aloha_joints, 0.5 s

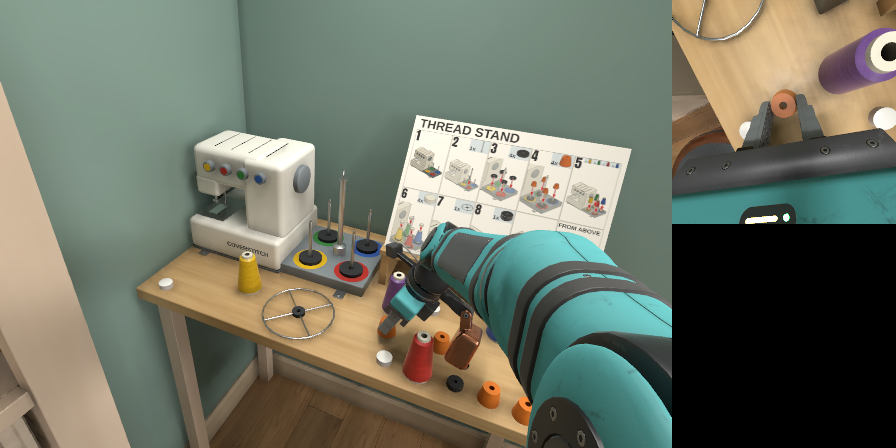R joints 74 -6 125 27 52 104, 287 -489 40, 39 -9 -92, -21 -98 0, 31. Base. Camera 164 133 632, 32 -80 -51, -92 -39 4
[1.283, -0.098, 2.182, 0.467, 0.902, 1.807, 0.28, 0.000, 0.000, 0.000]

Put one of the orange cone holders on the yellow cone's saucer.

[1.176, -0.051, 1.966, 0.392, 1.001, 2.060, 0.22, 0.000, 0.000, 0.000]
